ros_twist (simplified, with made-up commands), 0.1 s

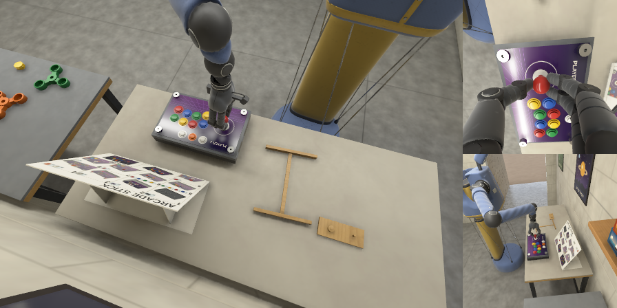R 595 -383 112, -1 0 -100, 100 -3 -1, 22, tips 0 -22 176, 15 21 177, -15 23 178. Base. Camera 971 -183 765, -36 -17 -92, -40 92 -1

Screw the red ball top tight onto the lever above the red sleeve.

twist: {linear: {x: 0.000, y: 0.000, z: 0.000}, angular: {x: 0.00, y: 0.00, z: 0.00}}
gripper: {position: 0.008}
thumb: {thumb_x: 0.000, thumb_y: -0.111, thumb_z: 0.045}
index: {index_x: 0.000, index_y: 0.082, index_z: 0.034}
middle: {middle_x: 0.000, middle_y: 0.091, middle_z: 0.035}
cmd_vel: {linear: {x: 0.000, y: 0.000}, angular: {z: 0.00}}
